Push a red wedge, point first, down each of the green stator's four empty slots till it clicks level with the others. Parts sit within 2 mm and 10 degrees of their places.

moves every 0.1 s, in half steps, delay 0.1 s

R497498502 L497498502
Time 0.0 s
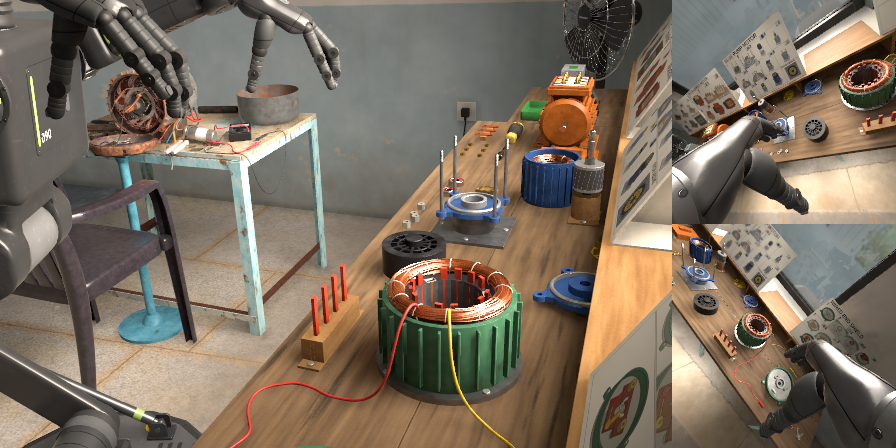C523 R445531402500600500600500497096t515488623i521606624m504606625r487607622l472604602e368536385 L477548498500600500400500503096t515512623i521394624m504394625r487393622l472396602e442516576

B504503496
B515509484
R504496505 B529516470
B539522461
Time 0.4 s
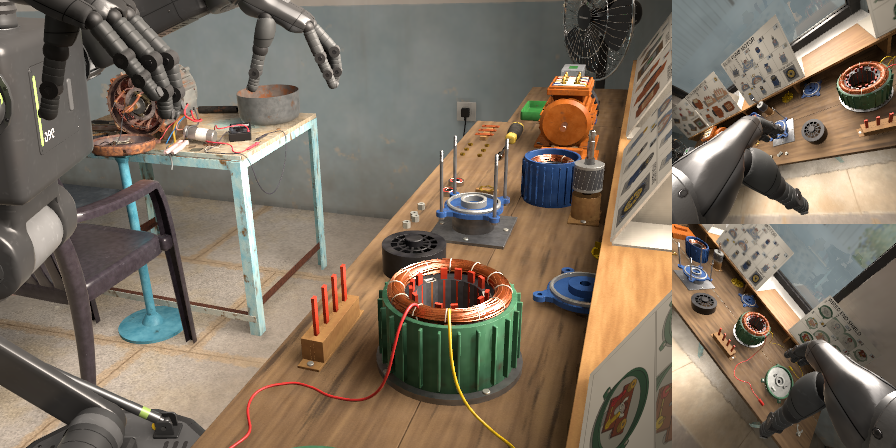C523 R443531401501600500600499494096t515488623i521606624m504606625r487607622l472604602e367536387 L479547496501600501400501506096t515512623i521394624m504394625r487393622l472396602e445516576

B543525458
B540523460
L496496498 B531518468
B517510482
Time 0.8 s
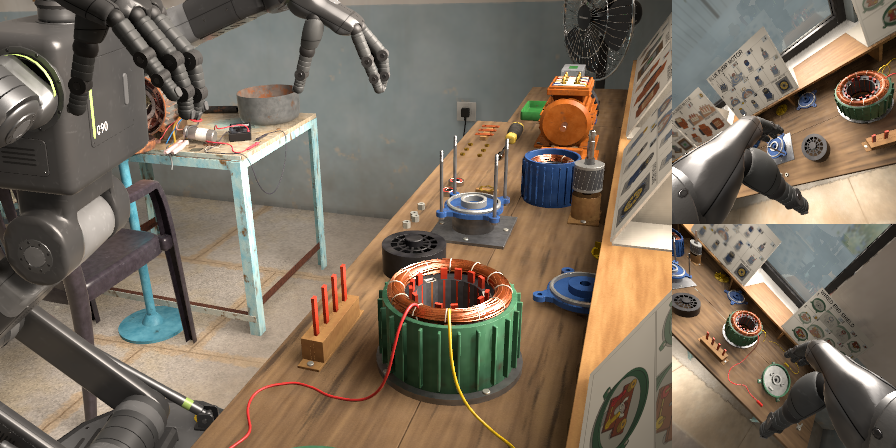C523 R450531402499600500598501482096t515488623i521606624m504606625r487607622l472604602e369536395 L496548491499600500402499518096t515512623i521394624m504394625r487393622l472396602e469516574

hold
R486496500
hold
hold
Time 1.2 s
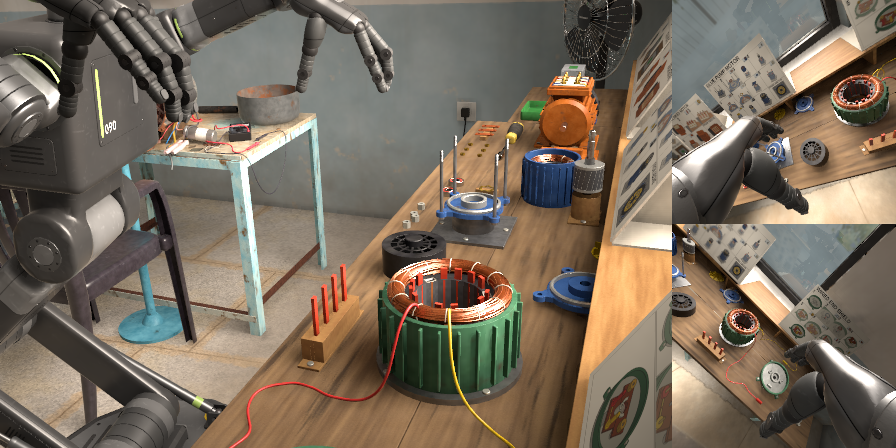C523 R447531400501600500598499480096t515488623i521606624m504606625r487607622l472604602e369537397 L495547488500600501402500520096t515512623i521394624m504394625r487393622l472396602e475515572

hold
hold
hold
hold
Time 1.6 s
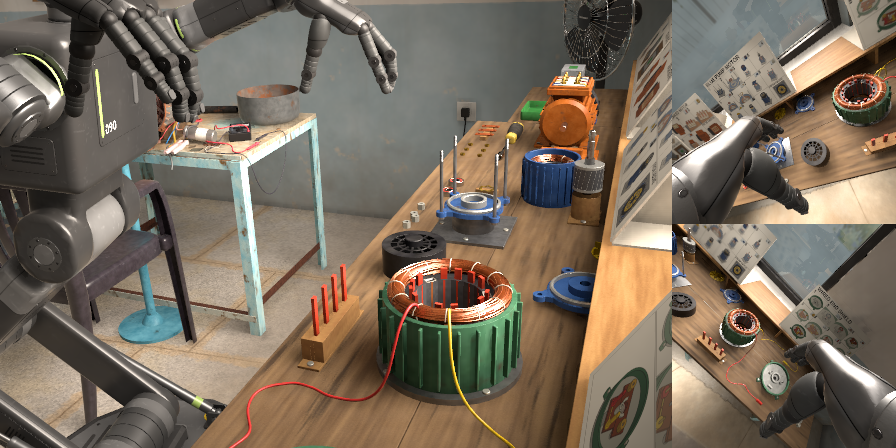C523 R449531401500600500598500480096t515488623i521606624m504606625r487607622l472604602e369536397 L497548489500600500402500520096t515512623i521394624m504394625r487393622l472396602e475516572

hold
hold
hold
Ri499500500m500493500r500499500
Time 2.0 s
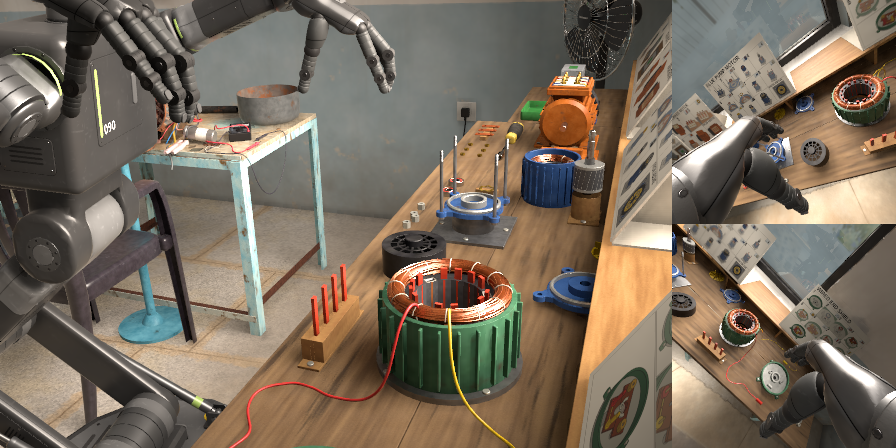C523 R448531400500600500598500480096t515488623i521606624m504606625r487607622l472604602e369536397 L496548489500600501402500520096t515512623i521394624m504394625r487393622l472396602e475516572

Ri497500500m500467494r500480501l501492504
Ri495500500m501444473r501448487l503463506
Ri495500500m502449457r502437457l507439486
Rm501472460r502457447l506446460
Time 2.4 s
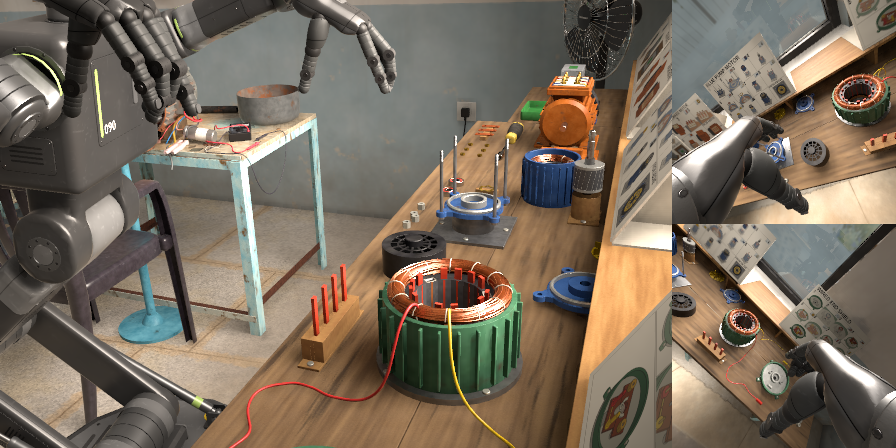C523 R448531401500600500598500480080t515488623i517605624m505560610r488568617l473580609e369536397 L496548489500600501402500520096t515512623i521394624m504394625r487393622l472396602e475516572

Rm501492478r502485460l505472455
Rm501498493r501499486l501496473
Rm500499494r500500498l500500491
Rr500500498
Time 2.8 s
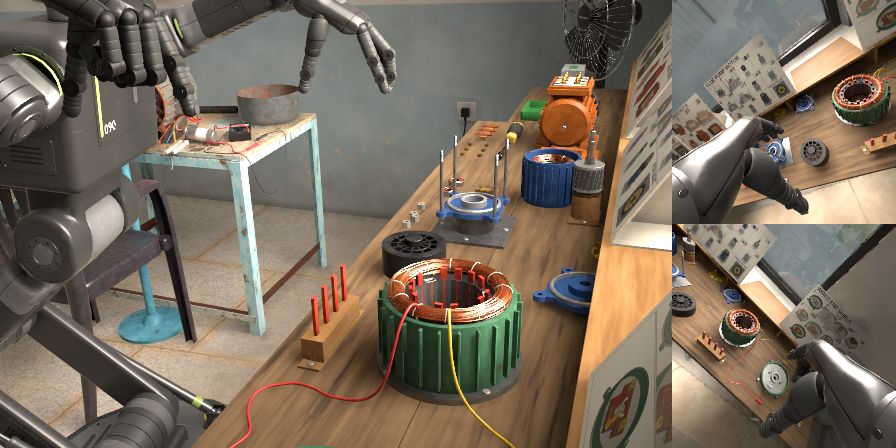C523 R448531401500600500598500480072t515488623i515605624m506544579r490540569l479539564e369536397 L496548489500600501402500520096t515512623i521394624m504394625r487393622l472396602e475516572

Rm500500497l500500498
Rt500501500i500496501r500500497l500501497
R505504510t500506502i500488502
R515514519499502499500t500512501i500483501
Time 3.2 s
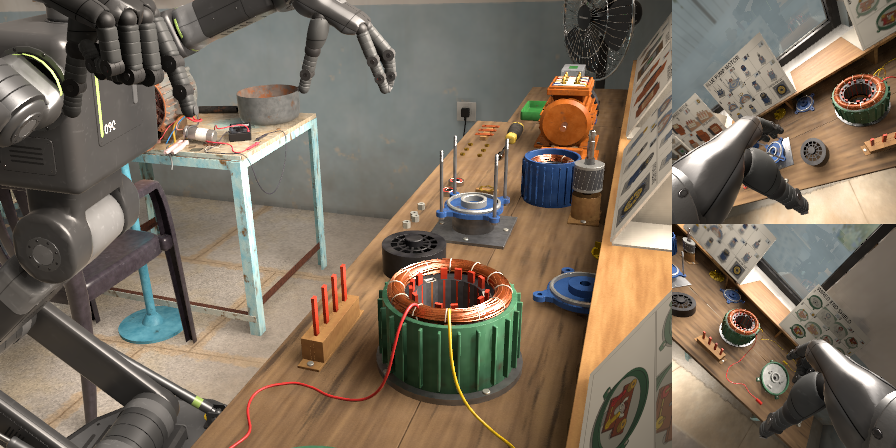C523 R448531401500600500598500480070t515489623i515603624m506544574r490540567l479539561e369536397 L496548489500600501402500520096t515512623i521394624m504394625r487393622l472396602e475516572

R526528533499504499500t500515501i500486501
R537538546i500489500
R545546554500504497500t500510500i500488500
R547548555500506497500t500512500i500489500
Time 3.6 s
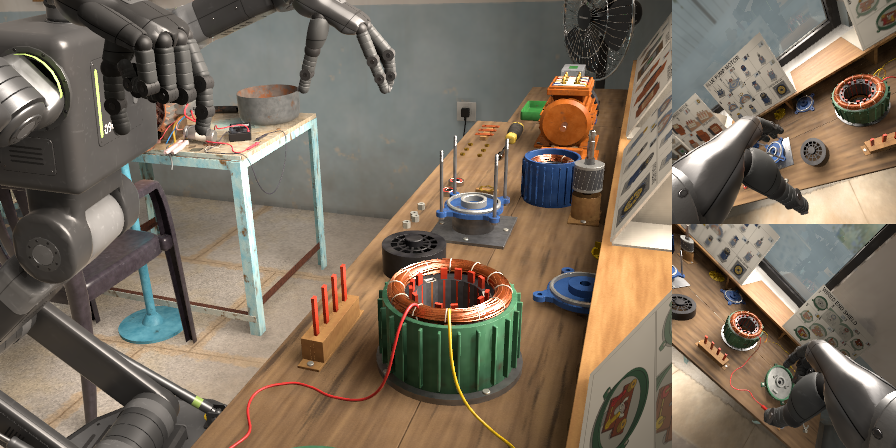C523 R455538408501600500598499478046t515504625i515585626m506544574r490540566l479539560e370536397 L496548489500600501402500520096t515512623i521394624m504394625r487393622l472396602e475516572

R547548555t500512500i500488500
R547548555500504497500t500510500i500488500
R547548555498506496500t500509500i500489500
R548550557498506496500t500509500i500494500
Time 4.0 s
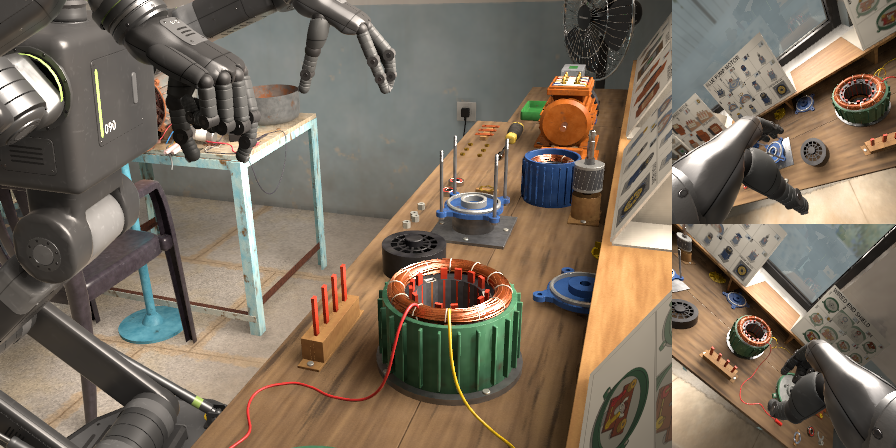C523 R465549419502600499597498474025t515517625i515570626m506544574r490540566l479539560e375535397 L496548489500600501402500520096t515512623i521394624m504394625r487393622l472396602e475516572

R547548555500506497500t500510500i500496500
R547548555500506497500t500505499i500492498m500500499l500500499e543480504
R545548554498506496500t500501500i500499500m500500499
R547546555498506496500t500503500m500499500
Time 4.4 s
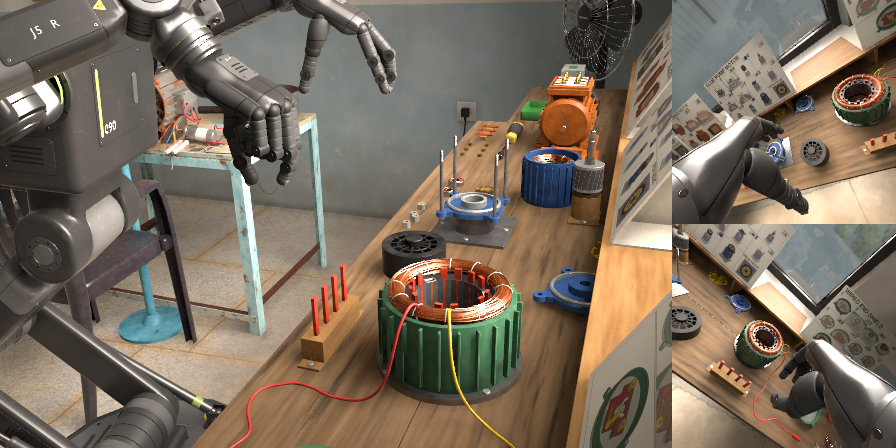C523 R476560431504600498595496470011t515526624i515562625m506544574r490540566l478539560e384532397 L497548489500600501402500520096t515512623i521394624m504394625r487393622l472396602e475516572

R545548554500506497500t501512497i502491497m500500499r500501499l501500499
R547550555498506496500t500501500i500501500l501500500
R543554551498506496500t499500500m500501500r500501500
R538560547500506497500m500500501r500500501
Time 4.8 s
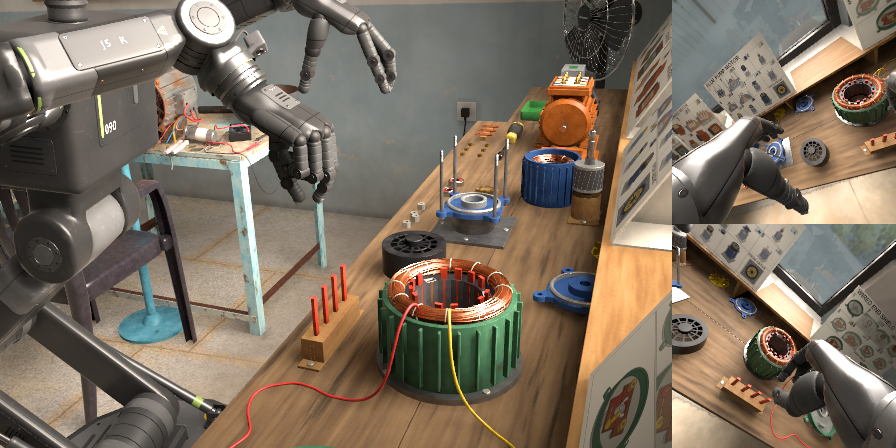C523 R486571442506600497594493466005t516531623i516559624m506544573r490540565l479539559e397529400 L497548489500600501402500520096t515512623i521394624m504394625r487393622l472396602e475516572

R532568539
R524574530499504499500e543512513
R513570518497504497500
R506560511498504496500
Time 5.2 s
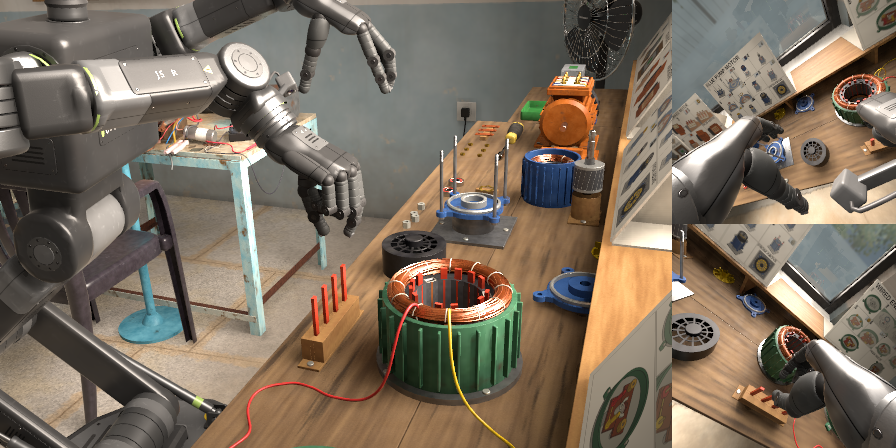C523 R492586449507600497593493463009t515529624i516564625m506544574r490540566l479539559e409531404 L497548489500600501402500520096t515512623i521394624m504394625r487393622l472396602e475516572

R500550506
R500538503
R499528501
R497524503
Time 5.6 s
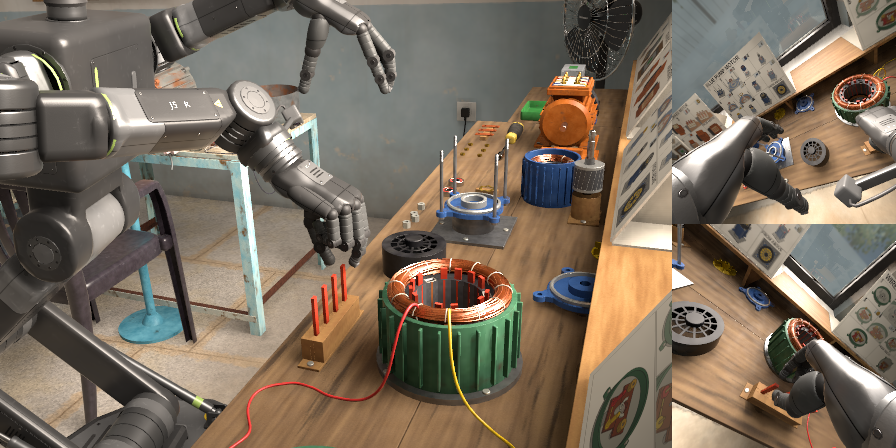C523 R493597450508600496592491461009t515529624i516564625m506544574r490540566l479539559e412535404 L496548489500600501402500520096t515512623i521394624m504394625r487393622l472396602e475515572

R497514503
hold
R499498501
hold
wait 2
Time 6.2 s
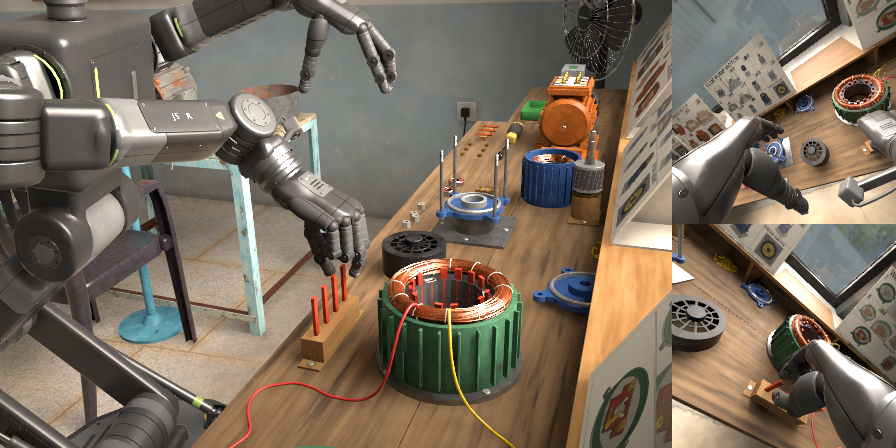C523 R493600450508600497592491462009t515529624i516564625m506544574r490540566l479539559e412537404 L496548489500600501402500520096t515512623i521394624m504394625r487393622l472396602e475515572

hold
R499494504
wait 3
Rt501504500i500497500
Rt500505500i500496500
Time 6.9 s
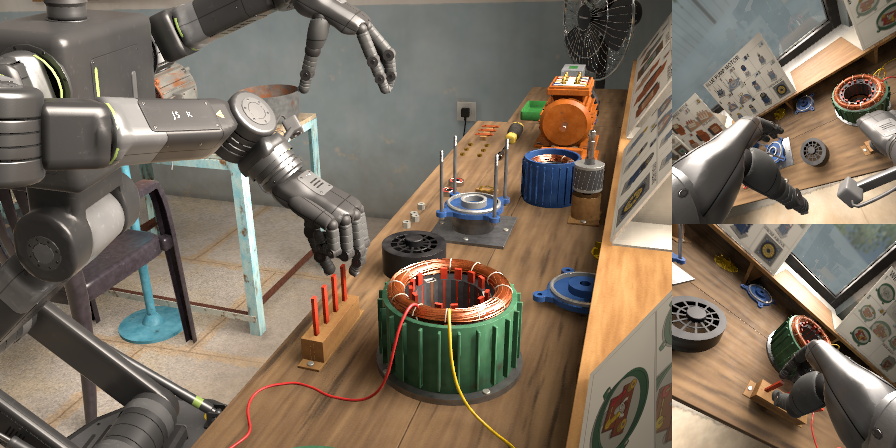C523 R493599450508600496592491462009t515529624i516564625m506544574r490540566l479539559e413537404 L496548489500600501402500520096t515512623i521394624m504394625r487393622l472396602e475515572

Ri500495500
Rt500504500i500495500
Rt500504500i500495500
Ri500495500
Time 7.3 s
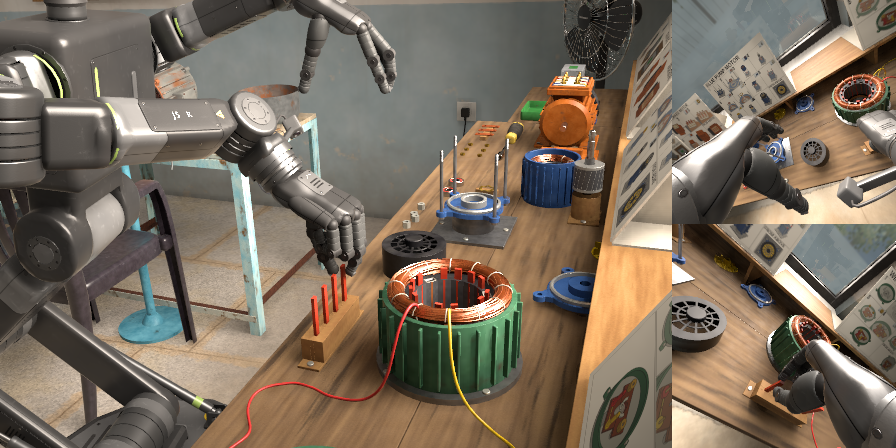C523 R493599450508600496592491462001t515535624i516558626m506544574r490540566l479539559e413537404 L496548489500600501402500520096t515512623i521394624m504394625r487393622l472396602e475515572

Rt500504500i501495500
Rt500504500i501495500
R499492501t500502500i500497500
R499478501t501503499i501495498r500500499
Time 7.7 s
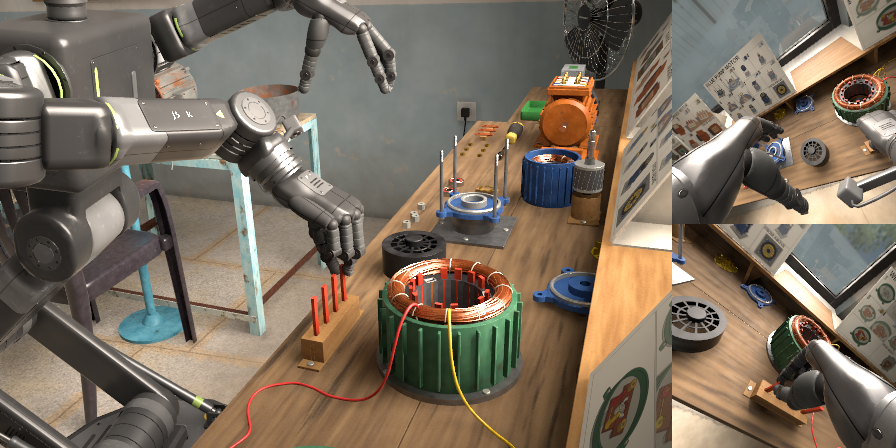C523 R493599450508600496592491462000t515538625i516554626m506544574r490540566l479539559e413537404 L496548489500600501402500520096t515512623i521394624m504394625r487393622l472396602e475515572

R499462501t501506497i501492496m500500497r500500497l500500497
R497448503t501507497i501493497e496478502
R497438503t500509498i501492498m500500497r500500497e492468500
R501426501500498500500m500500497r500500497l500500498
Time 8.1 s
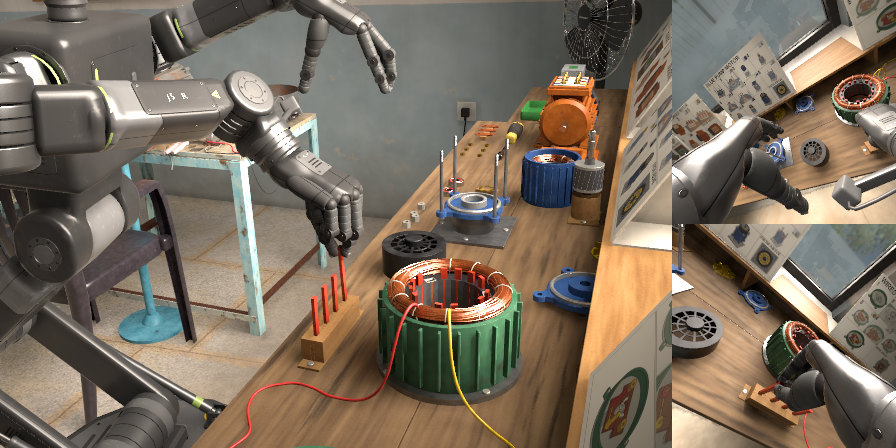C523 R493591450508600496592491462000t515538624i516553625m506544572r490540563l479539557e412534404 L496548489500600501402500520096t515512623i521394624m504394625r487393622l472396602e475516572

R508418497500494500500t501508498m500500497l501501498
R525416485499492501500m500500497r500500497l501501498
R546420472500490500500m500500497r500500497l500501498
R568446460500488500500
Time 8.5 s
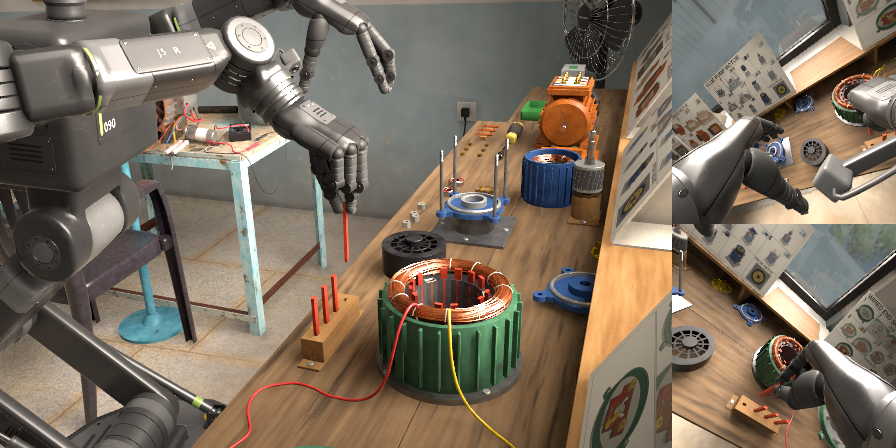C523 R497574447508600497593491466000t515538625i516552626m506544568r490540560l479540554e410528405 L496548489500600501402500520096t515512623i521394624m504394625r487393622l472396602e475515572

R582472451500486500500m500500497r500501498l500501498e526496513
R588490448500484500500e532498516
R589494446501484499500
R587496445500486497500m500501499r499502499
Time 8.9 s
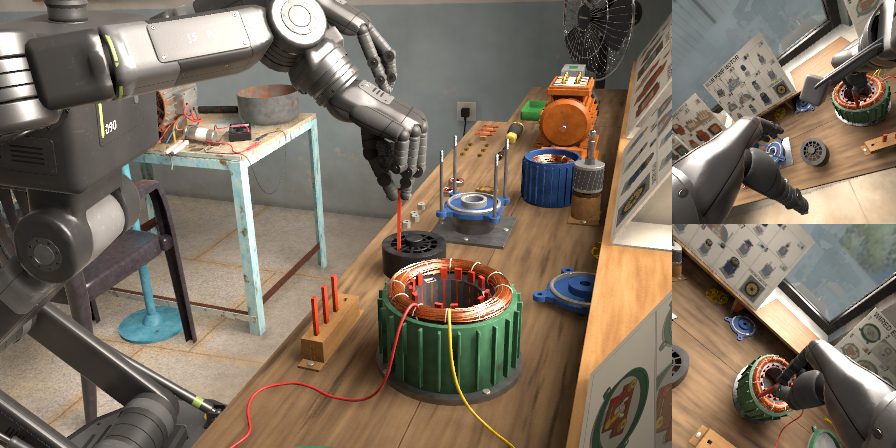C523 R514569437507600498597492476000t515538625i516552626m506544565r490541558l479541552e415526408 L497548489500600501402500520096t515512623i521394624m504394625r487393622l472396602e475516572

R585500448500486497500
R575504455499488499500
R561510464499490499500
R536518479499490499500
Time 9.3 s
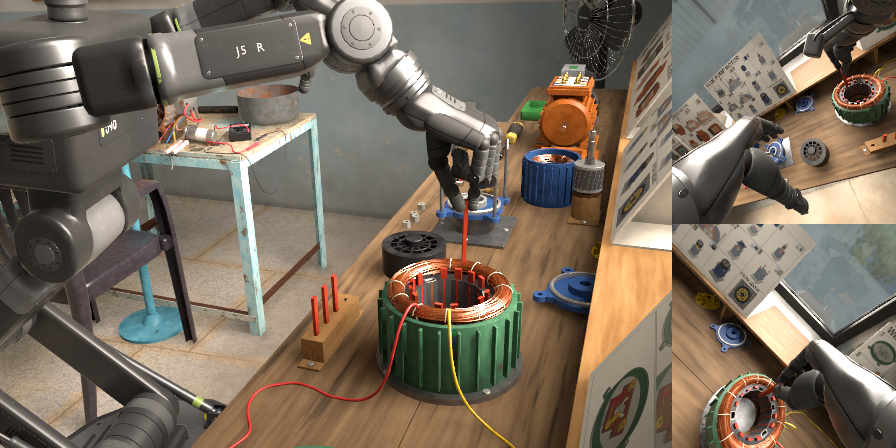C523 R532570427508600499599492485000t515538625i516552626m506545564r490542557l479542552e426529414 L497548489500600501402500520096t515512623i521394624m504394625r487393622l472396602e475515572

R518524490500492497500
hold
R499504501
R497498503
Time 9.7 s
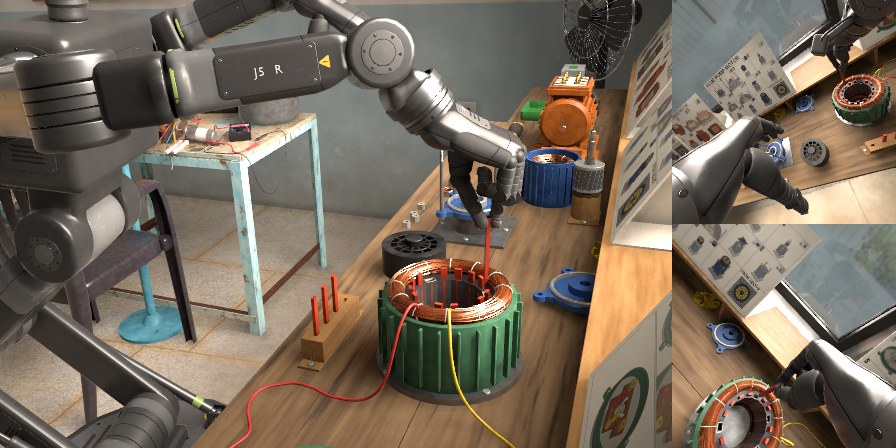C523 R536573424509600500599491490000t515538625i516552626m506545564r490542557l479542552e429532416 L496548489500600501402500520096t515512623i521394624m504394625r487393622l472396602e475515572

hold
hold
R500504503501504499500
R500512503503506497500e496500499
R499516501
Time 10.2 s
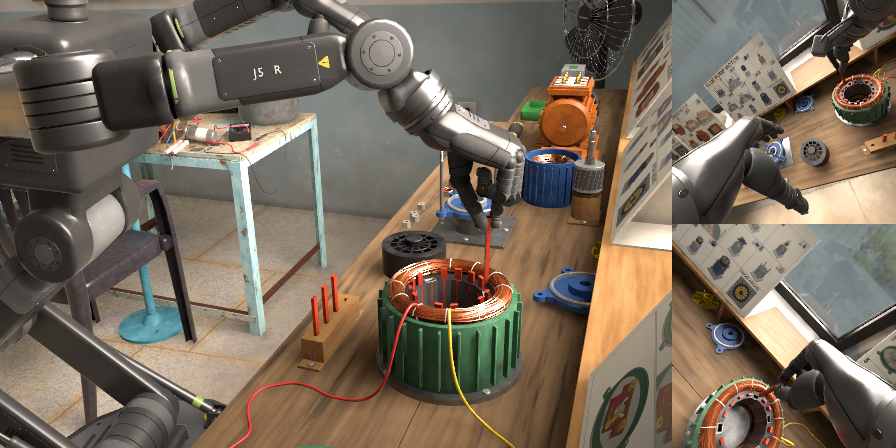C523 R536574424509600500599491489000t515538625i516552626m506545564r490542557l479542552e429533416 L497548489500600501402500520096t515512623i521394624m504394625r487393622l472396602e475515572

R499512501500502497500
R499514501
R499518501
R497532503
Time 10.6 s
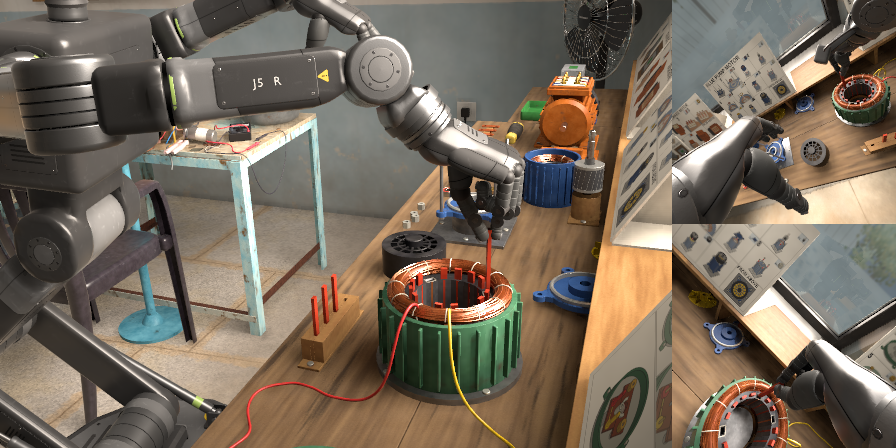C523 R536578424511599501599489486000t515538625i516552626m506545564r490542557l479542552e429533415 L496548489500600501402500520096t515512623i521394624m504394625r487393622l472396602e475515572

R497546503
R499550501t503509497
R499542501
R497522503
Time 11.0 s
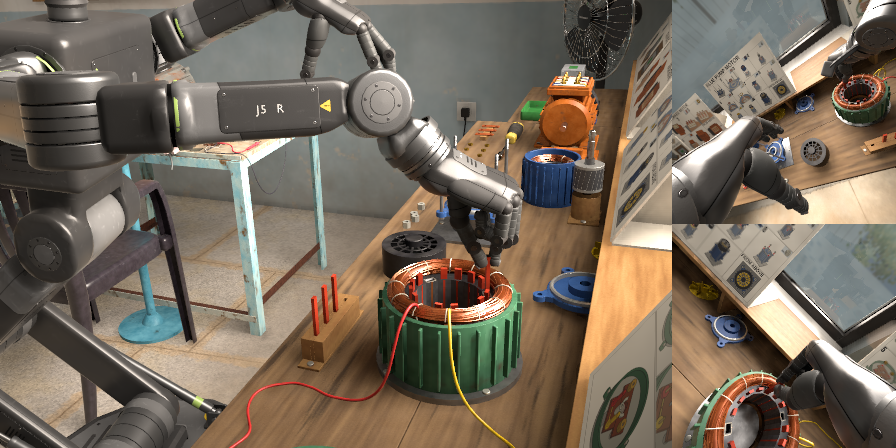C523 R536587424511599501599490486000t515538625i516552626m506545564r490542557l479542552e429537415 L496548489500600501402500520096t515512623i521394624m504394625r487393622l472396602e475516572

hold
hold
hold
hold
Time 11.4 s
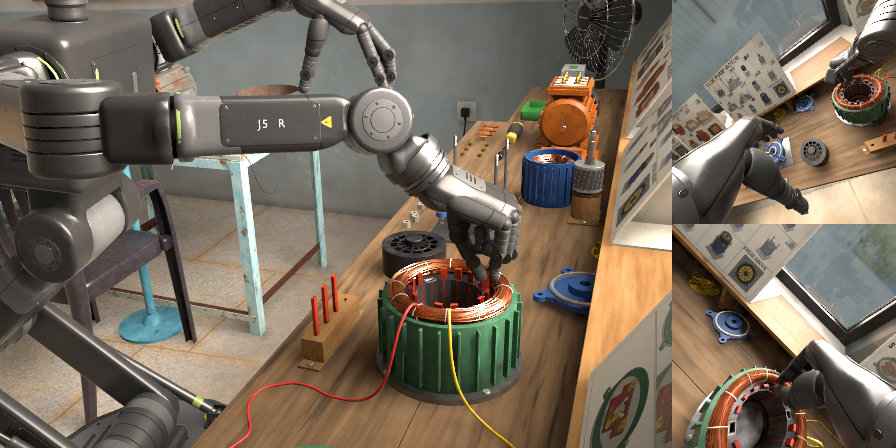C523 R536590424511599501599489486000t516538624i516552626m506545564r490542557l479542552e429539414 L496548489500600501402500520096t515512623i521394624m504394625r487393622l472396602e475515572

Rt501504499i501497499
Rt500499500i500501500
hold
Rt500499500i499502501
